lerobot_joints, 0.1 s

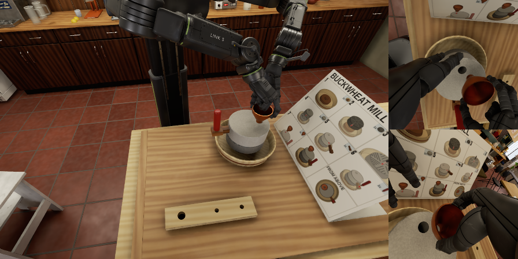R joints 97 5 -116 83 62 -48 74, 566 90 210, 0 0 -100, 92 38 0, 60, tips 12 4 104, 20 76 105, 5 77 105, -9 36 47, -18 35 43. L joints 74 58 -89 108 89 -45 161, 527 126 228, 41 -87 -28, 12 -25 96, 40, tips 58 -74 73, 29 -122 79, 5 -131 83, -19 -123 80, -41 -103 70. Torso joints 836. Base. Camera 894 -334 633, -62 31 -73, 47 88 -2
{"right_j1.pos": 96.9, "right_j2.pos": 5.1, "right_j3.pos": -115.6, "right_j4.pos": 83.0, "right_j5.pos": 61.6, "right_j6.pos": -48.4, "right_j7.pos": 73.6, "right_grip.pos": 74, "right_thumb_x.pos": 12.2, "right_thumb_y.pos": 4.3, "right_thumb_z.pos": 104.3, "right_index_x.pos": 19.9, "right_index_y.pos": 76.5, "right_index_z.pos": 105.2, "right_middle_x.pos": 5.2, "right_middle_y.pos": 76.9, "right_middle_z.pos": 105.2, "right_ring_x.pos": -8.9, "right_ring_y.pos": 35.6, "right_ring_z.pos": 46.8, "right_little_x.pos": -18.3, "right_little_y.pos": 35.0, "right_little_z.pos": 42.6, "left_j1.pos": 74.3, "left_j2.pos": 57.8, "left_j3.pos": -89.4, "left_j4.pos": 108.4, "left_j5.pos": 89.2, "left_j6.pos": -45.0, "left_j7.pos": 161.4, "left_grip.pos": 50, "left_thumb_x.pos": 57.8, "left_thumb_y.pos": -73.8, "left_thumb_z.pos": 73.0, "left_index_x.pos": 28.6, "left_index_y.pos": -121.9, "left_index_z.pos": 79.4, "left_middle_x.pos": 4.7, "left_middle_y.pos": -131.1, "left_middle_z.pos": 83.2, "left_ring_x.pos": -19.1, "left_ring_y.pos": -123.3, "left_ring_z.pos": 79.9, "left_little_x.pos": -41.4, "left_little_y.pos": -103.4, "left_little_z.pos": 69.6, "t1.pos": 835.9, "forward.pos": 0.0, "left.pos": 0.0, "turn_left.pos": 0.0}

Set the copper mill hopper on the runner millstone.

{"right_j1.pos": 96.3, "right_j2.pos": 2.4, "right_j3.pos": -115.9, "right_j4.pos": 82.1, "right_j5.pos": 61.3, "right_j6.pos": -47.7, "right_j7.pos": 73.6, "right_grip.pos": 56, "right_thumb_x.pos": 13.6, "right_thumb_y.pos": 23.6, "right_thumb_z.pos": 103.1, "right_index_x.pos": 18.9, "right_index_y.pos": 67.1, "right_index_z.pos": 105.5, "right_middle_x.pos": 5.3, "right_middle_y.pos": 66.3, "right_middle_z.pos": 104.3, "right_ring_x.pos": -9.1, "right_ring_y.pos": 35.8, "right_ring_z.pos": 46.6, "right_little_x.pos": -17.6, "right_little_y.pos": 34.2, "right_little_z.pos": 43.2, "left_j1.pos": 74.5, "left_j2.pos": 57.8, "left_j3.pos": -89.4, "left_j4.pos": 108.5, "left_j5.pos": 89.3, "left_j6.pos": -45.2, "left_j7.pos": 161.6, "left_grip.pos": 49, "left_thumb_x.pos": 58.1, "left_thumb_y.pos": -74.0, "left_thumb_z.pos": 73.1, "left_index_x.pos": 28.1, "left_index_y.pos": -123.1, "left_index_z.pos": 77.6, "left_middle_x.pos": 4.8, "left_middle_y.pos": -131.7, "left_middle_z.pos": 81.6, "left_ring_x.pos": -19.3, "left_ring_y.pos": -123.7, "left_ring_z.pos": 79.0, "left_little_x.pos": -41.2, "left_little_y.pos": -103.6, "left_little_z.pos": 69.1, "t1.pos": 834.2, "forward.pos": -0.1, "left.pos": 0.0, "turn_left.pos": 0.0}
